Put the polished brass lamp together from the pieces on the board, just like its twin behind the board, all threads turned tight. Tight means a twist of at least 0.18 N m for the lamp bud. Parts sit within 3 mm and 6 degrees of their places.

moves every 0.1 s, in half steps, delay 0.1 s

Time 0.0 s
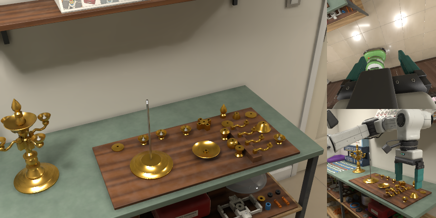C533 R722672521500600500597500525094e640618510

hold
R500494500
R500482500e500482500
R500464500e500464500
R500452500e500454500
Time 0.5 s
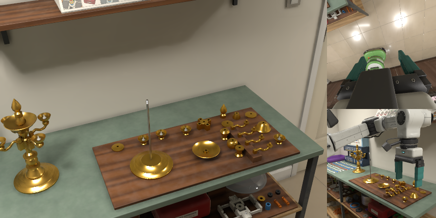C533 R722668521500600500597500525094e640614510

R500448500e500452500
R500448500e500452500
R499450498e500452500
R499454498e500454500
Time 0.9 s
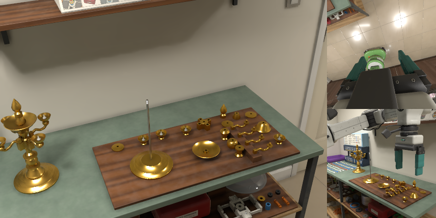C533 R722657521500600500597500525094e640604510

R500462500e500458500
R502478499e501470502
hold
R500498500
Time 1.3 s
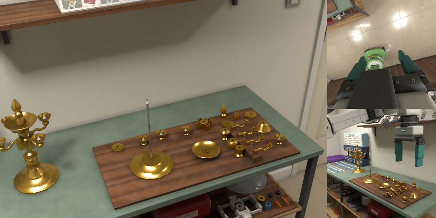C533 R722652521500600500597500525094e640597510

hold
hold
hold
hold
B503504501
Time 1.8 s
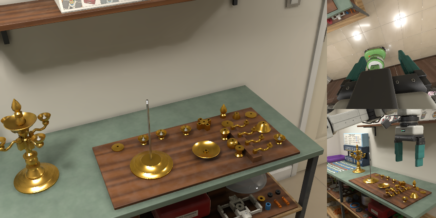C533 R722652521500600500597500525094e640598510

B507511502
B512519503
B517527505
B520533506
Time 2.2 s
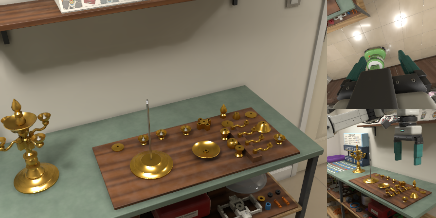C533 R713652524500600500597500526094e629598512

B524539507
B528545509
B531550510
B533554510
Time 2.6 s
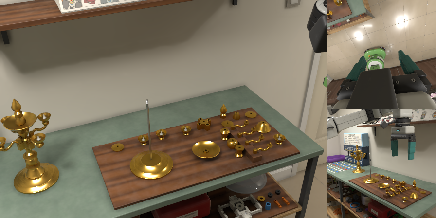C533 R688652530500600500596500529094e603598517

B534556510
B535556511
B535556511
B534555510
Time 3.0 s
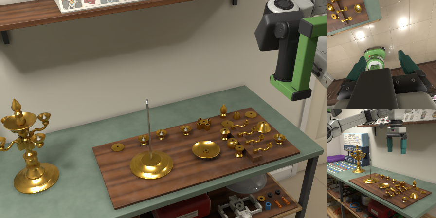C533 R654652538500600500595500532094e569598522

B533553510
B531550509
B528545508
B524539508
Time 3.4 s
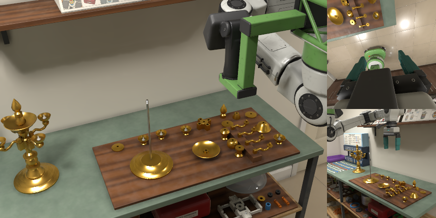C533 R622652545500600500594500534094e539598526

B520532506
B516525504
B511518504
B506510502
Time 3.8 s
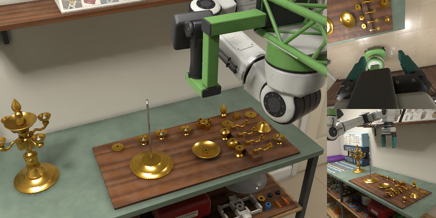C533 R604652548500600500593500536094e523598528

hold
hold
hold
hold
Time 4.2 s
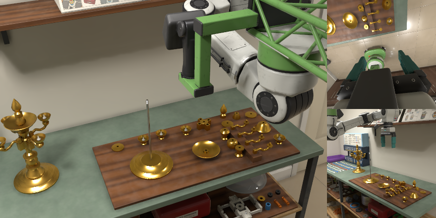C533 R602652548500600500593500536094e522598528

hold
R497522514505510502488
R495548528510522504500
R493574544517534504500
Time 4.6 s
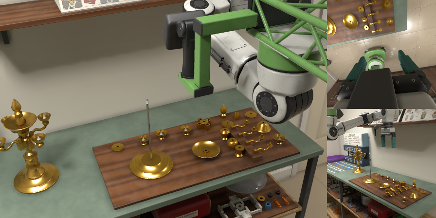C533 R602655550499600503595500532094e522600529

R491590556521542504500e494542507
R490600563525548503500e488548503
R491604567526550500500e485554500
R491604567525550498500
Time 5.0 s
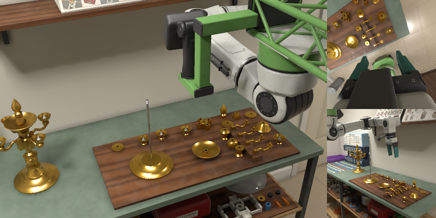C533 R600675562500598518600500500082e520611530

R493604566526548495500
R494604563526548494500e472574486
R494604563525550492500e473572481
R494602563524550490500e475582476
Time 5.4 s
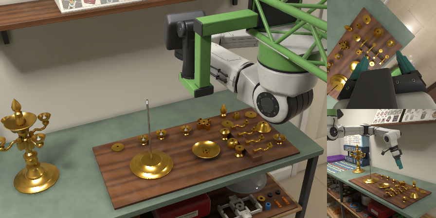C533 R599697576513594533594500465082e515626527

R496602562523550488500e475586471
R497602560522550484500e487588473
R496602558521548483500e497582477
R497584549517540484500e504578479
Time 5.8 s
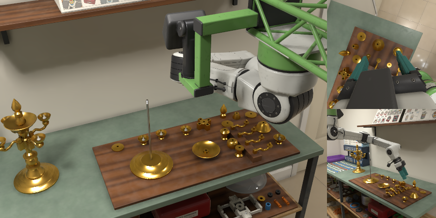C533 R598719589534586538575499434082e513644523

R497564540514530488500e510580476
R498542527509520490500e509564479
R498522516506510493500
R498508505503504497500
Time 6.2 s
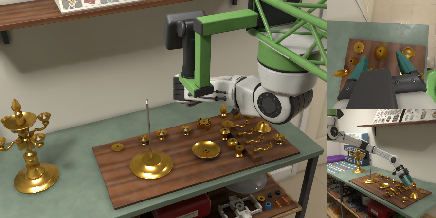C533 R598732596549579536560500420082e515657519

hold
hold
hold
hold
hold
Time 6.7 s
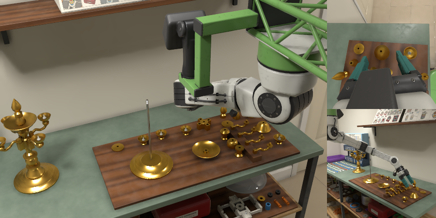C533 R597732596550579536559500419082e515658518

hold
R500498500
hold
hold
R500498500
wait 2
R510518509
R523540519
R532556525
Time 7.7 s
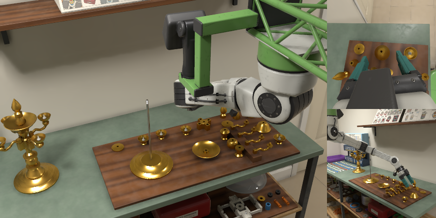C533 R599735598550579536559500419082e519661520

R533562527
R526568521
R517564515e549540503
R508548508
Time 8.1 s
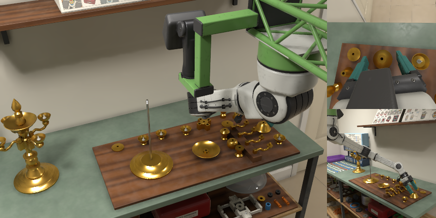C533 R605748603550579536559500419082e531671521

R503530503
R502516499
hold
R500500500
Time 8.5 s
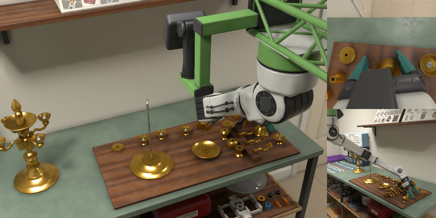C533 R606754603550579536559500419082e533674520

hold
hold
R500472500
R499444498
R485432491
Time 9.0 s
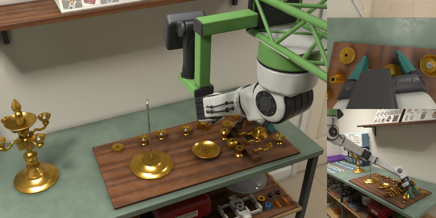C533 R606750604550579537559500419082e530670521

R475440482e447452498
R478456483e460462497
R487474490e478478499
R494488496498500501500e490494498
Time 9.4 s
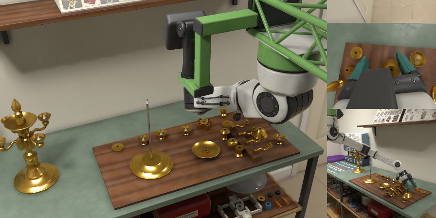C533 R602739601550579537559500419082e522662521

Re497500499
hold
hold
hold
R497498493500518500500
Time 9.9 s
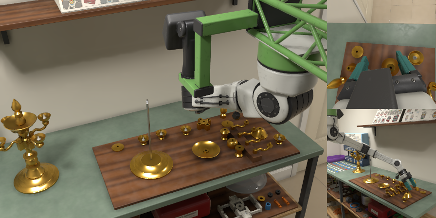C533 R601738600549579536559500419082e522662521

R492498486500536500500
R485498480500550500500
R484500477500556500500
R482500473500560500500e520508507
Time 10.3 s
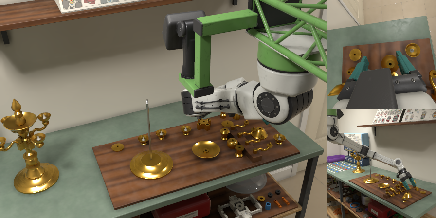C533 R599738597557579521535500406082e523668518

R482498473502560499500e522498517
R484498477502556499500
R487502479500548500500
R503522486500530500500
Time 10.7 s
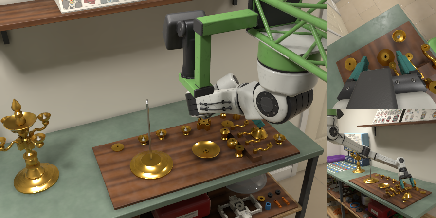C533 R595738592561579497494500400082e529667522

R520544491
R526560494500502500500
R521560498
R512548497
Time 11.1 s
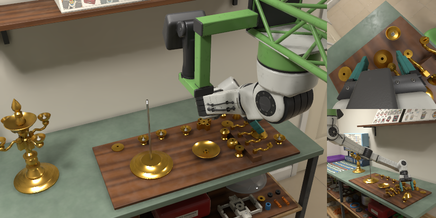C533 R598748590561579491485500401082e538673523

R504530498
R500514500
hold
hold
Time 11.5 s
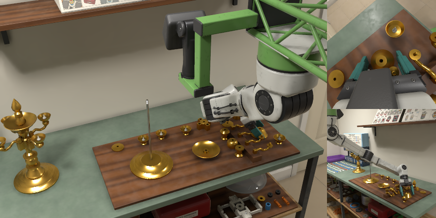C533 R600754590561579491485500401082e541675523

hold
R500500500500500500460
R500498500500500500460
R502498499500500500460
hold
R500500500500500500460
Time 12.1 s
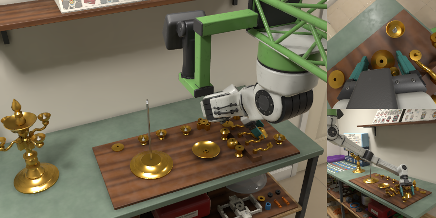C533 R600753590561579491485500401074e541675523

R500500500500500500460
R500500500500500500490
R500500500500500500490
R500500500500500500490
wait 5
Re506506498
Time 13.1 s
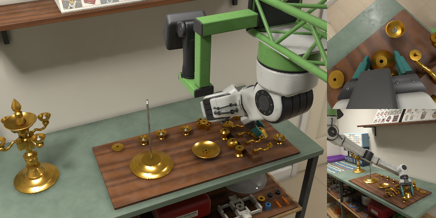C533 R600753590561579491485500401070e541675523

Re510514494
Re511518491
Re511520491
Re513520490
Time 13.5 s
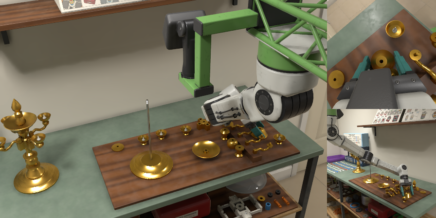C533 R599753590561579491485500401070e543678521

Re516518491
Re516516491
Re514516492
Re514516492
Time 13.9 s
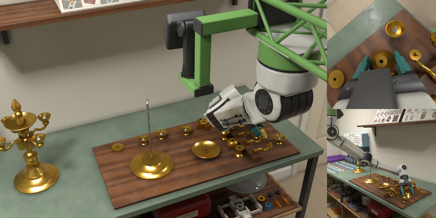C533 R599753590561579491485500401070e545682519

Re517516493
Re518516492
Re518514492
Re519514494
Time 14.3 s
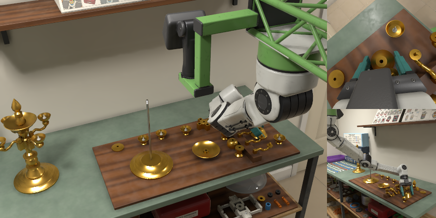C533 R599753590561579491485500401070e549685517

Re519512494
Re519512494
Re519512494
Re520510496
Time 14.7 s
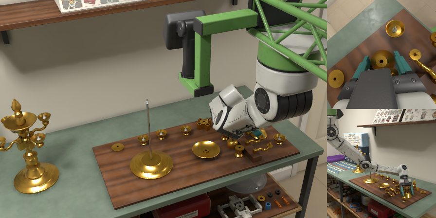C533 R599754590561579491485500401070e552687516

hold
hold
hold
R504486500
R506472500
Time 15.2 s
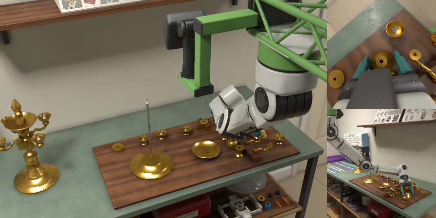C533 R599753590561579491485500401070e554688515

R510462504499498498500
R516462508499496498500
R530462514500492500500
R543462519500488500500
